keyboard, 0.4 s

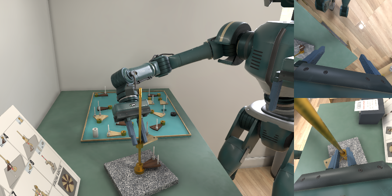R -16 369 579, 29 74 -60, -90 0 -43, 21. L 352 212 453, 0 100 0, 63 0 -78, 110. Base. Camera 504, 1 37 93, 100 -2 0

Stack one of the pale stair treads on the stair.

R> f32 w1 x21
